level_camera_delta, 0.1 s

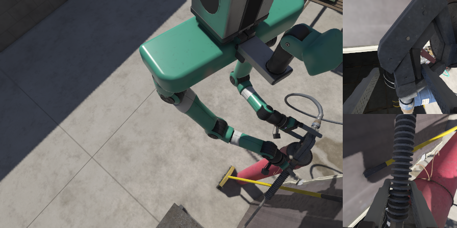R 492 1053 116, 62 73 -29, -35 59 73, 34. L 581 961 260, 86 21 -47, -21 98 5, 80. Base. Camera 2241, -8 92 39, 100 9 0

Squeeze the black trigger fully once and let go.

R500504501500500500466 L497499505486509486496 B500500500
